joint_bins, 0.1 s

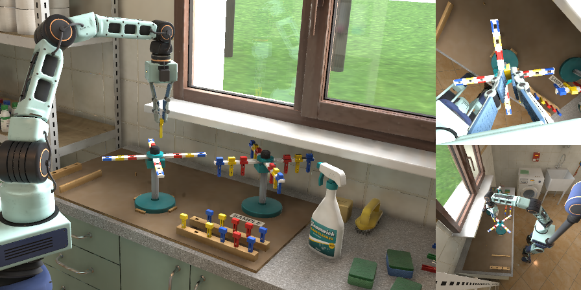R joints -50 33 -51 75 25 84 108, 537 163 1210, 0 0 -100, 95 -30 0, 13. Torso joints 431. Base. Camera -347 -1251 1695, 59 74 -33, 79 -61 4

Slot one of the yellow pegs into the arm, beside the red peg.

124 133 129 124 131 127 141 0 128 128 128 128
